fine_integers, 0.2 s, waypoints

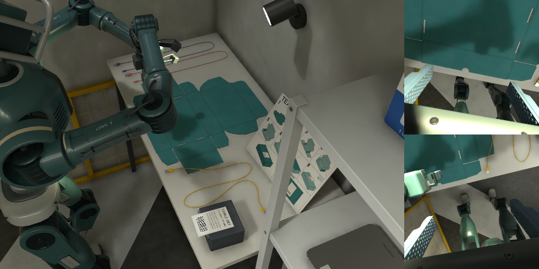R 416 28 1179, 0 0 -100, 0 -100 0, 110. L 469 175 986, 1 1 -100, 0 -100 -1, 110. Base. Camera 154 -991 2072, 27 62 -73, 92 -39 0
41639,2799,117857,-31409,18,-1,11000,46932,17464,98560,-31319,66,-149,11000,0,0,0

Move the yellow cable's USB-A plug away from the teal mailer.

41604,2856,117874,-31416,19,-7,11000,46903,17543,98575,-31340,65,-128,11000,534,3327,16
